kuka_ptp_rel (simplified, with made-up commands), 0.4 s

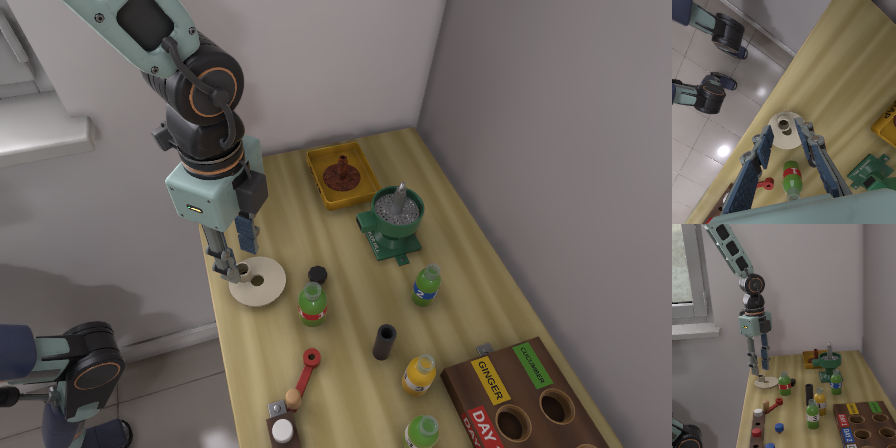R joints 9 37 11 118 -16 26 64, 454 -2 63, 0 -1 -100, 77 64 0, 40. Torso joints 301. Camera 393 -346 571, 32 52 -79, 88 -48 4

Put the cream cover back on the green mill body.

PTP_REL {A1 -1.51, A2 3.68, A3 -1.81, A4 -0.70, A5 -0.36, A6 -3.20, A7 1.45}
